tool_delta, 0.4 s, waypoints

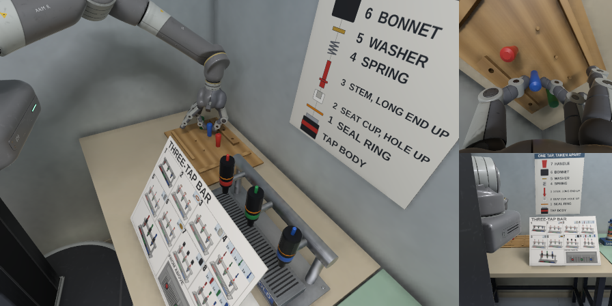R -44 640 920, -6 100 0, -99 -6 14, 17, tips 0 -22 176, 30 103 172, 0 18 178, -30 103 172. Camera 703, 4 65 76, 100 -6 0

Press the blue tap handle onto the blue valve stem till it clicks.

R522492437500500490485t500512496i500491504m500480492r500495502
